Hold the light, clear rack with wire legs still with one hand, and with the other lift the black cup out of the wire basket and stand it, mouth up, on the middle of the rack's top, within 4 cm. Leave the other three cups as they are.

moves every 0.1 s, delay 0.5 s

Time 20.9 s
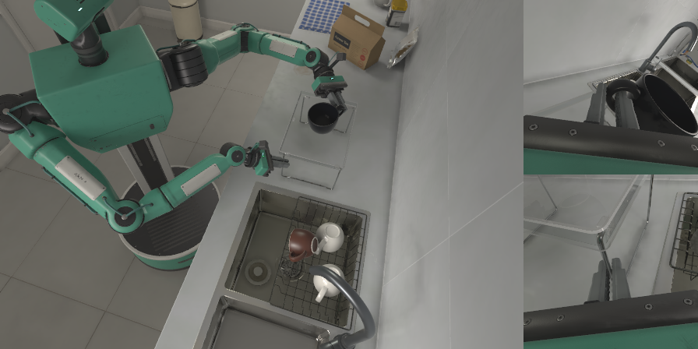C557 R528735417587547516519500402005e404715354 L571694442534523409413473460013e481702550

hold
L498498501499500501500
L498499500
L497502500
L496506499
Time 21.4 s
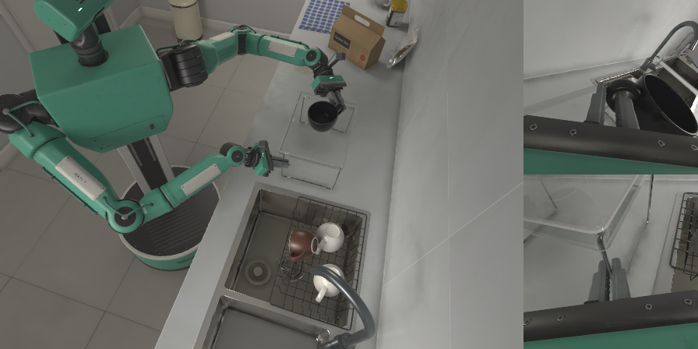C557 R528735417587547516518500402005e404715354 L572696444535523409413472460013e480702550

L496509498
L496509498499500501500
L496509499
L496508500e499500500
L497506500e500496502
Le501496501
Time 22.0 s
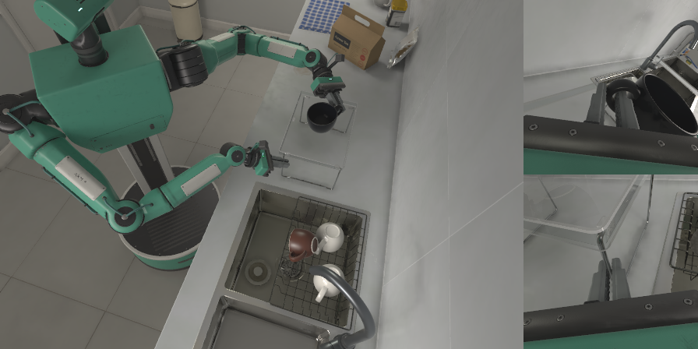C557 R528735417587547516518500402005e404715354 L571699444535523409413471460013e479703550

L499500501
L499500501500501499510
L499501501501501499503
L499502502502501498500
L499502503502501496504
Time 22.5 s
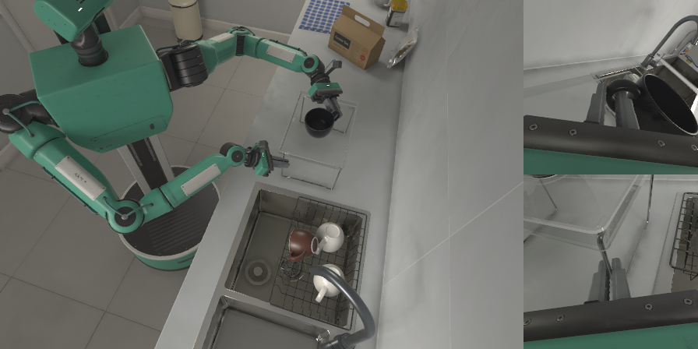C557 R528735417587547516518500402005e404715354 L570703443534523409413470460013e478703550

L499503503503502496509
L499504503503502496500
L499503503502501497500
L499500502
hold
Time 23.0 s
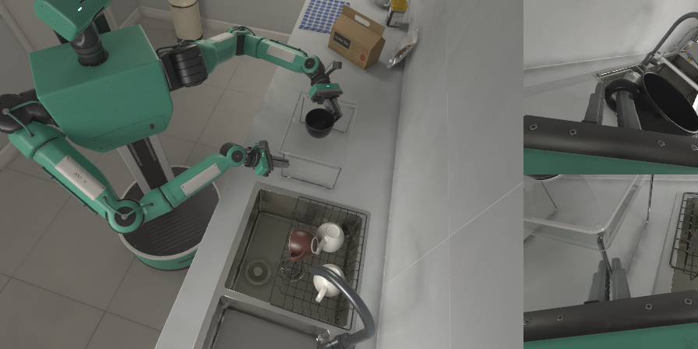C557 R528735417587547516518500402005e404715354 L570705443534524409412473461016e478704550

hold
hold
hold
L498499502
L498499503
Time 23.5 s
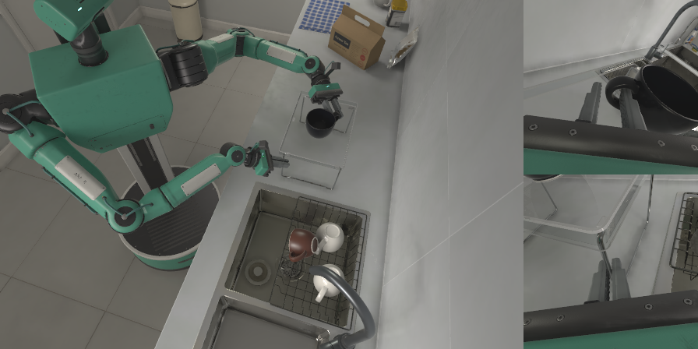C557 R528735417587547516518500402005e404715354 L570706445533525409410479462025e478704550

L496498507
L495496511
L494494514
R499500500500500500510 L493492515
R499500500500500500504 L492487516501501499500
R499499500500500500515 L489482517502503499500
R498497501 L482479516507508498500
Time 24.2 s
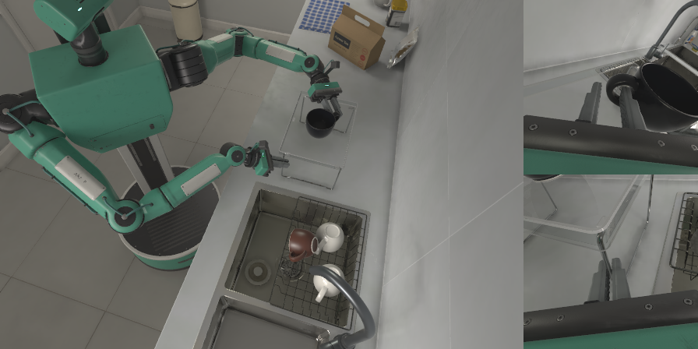C557 R528735417587547516518500402005e404715354 L569706447533525409410479461025e475705550

R496497500500500499520 L476479514512514497503e502484506
R491495499 L472484508515518496500e508481505
R486492497500500500511 L471490503516520495503
R481487496 L470494500516520495500
R477484496499500500511 L469496498517520496500
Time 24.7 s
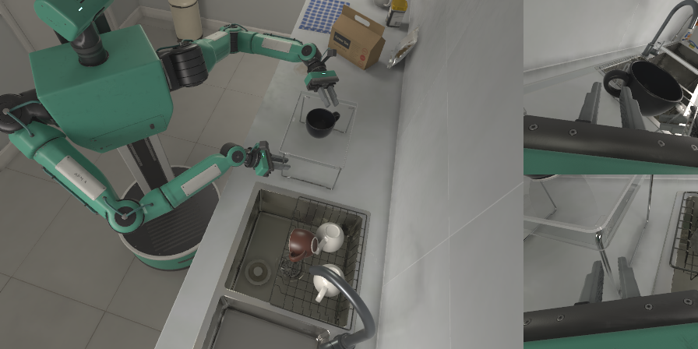C557 R528736417587547516518500402026e404715354 L565700455530527409409481464025e470703553

R474479496e490494484 L469499497517520496500
R472474495500500500510e490491482 L469503496516520496504e516482498
R472472495e490491482 L469507493516519496500e516485497
R473473495500500500505e491492484 L470510492515517496500
R478477496e493492487 L475511492510512497500
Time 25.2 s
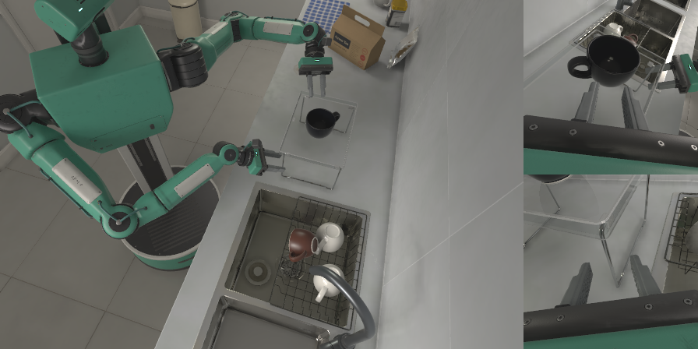C557 R521732415587547516518500402061e401716350 L550694458503552415400495494031e474691556

R484484498 L482510493504506499500
R491491500 L491506496501502500500
L497501499
hold
hold
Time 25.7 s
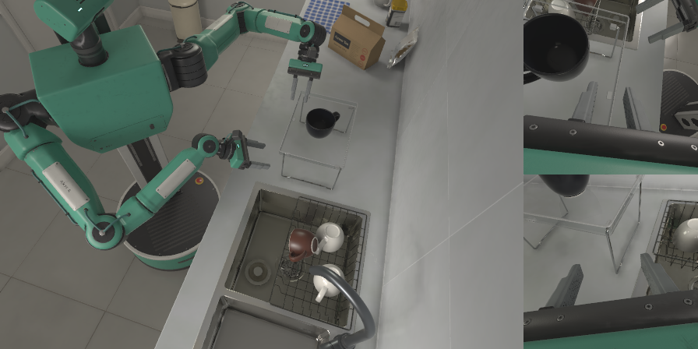C557 R506717412587547516518500402077e394711339 L533698455481576438404500529035e482680555

L498505498500500500497
L498512496500500500494
L498517494
L498520493500500499495
L498519494e501504499
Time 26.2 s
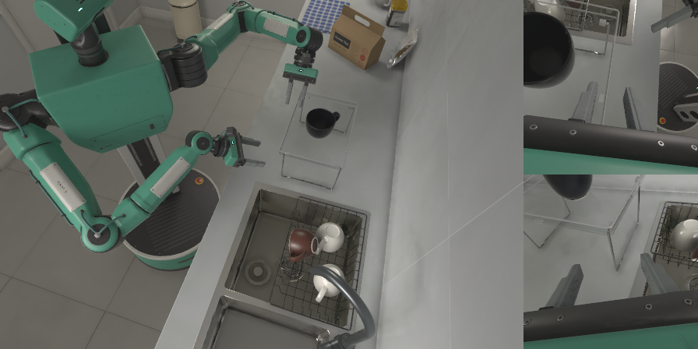C557 R504715412587547516518500402077e393711338 L531700453480576439405500531035e482680555

L498515495500499500496e501506499
L498510497
L498506498
L498502499
hold
